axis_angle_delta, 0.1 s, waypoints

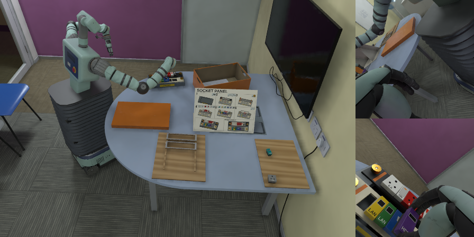R 581 -324 111, -5 3 -100, 53 85 0, 38, tips 13 14 104, 20 64 105, 6 64 106. L 377 221 130, 0 0 -100, 17 99 0, 54, tips 13 -6 104, 20 -72 106, 5 -73 105. Base. Camera -565 -1855 1419, 47 56 -68, 78 -63 2

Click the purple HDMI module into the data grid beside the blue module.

right position: 2.9 -0.4 -1.0; rotation: -0.09 -0.04 1.00 1.7; gripper: 2.3; thumb: 0.4 3.7 -1.4; index: -0.2 -1.9 -0.5; middle: -0.1 -1.9 -0.7
left position: 0.0 0.1 0.0; rotation: -0.98 0.15 -0.12 0.1; gripper: 5.3; thumb: 0.0 0.1 0.0; index: 0.0 -0.1 0.0; middle: 0.0 0.0 0.0
base: 0.0 0.0 0.0
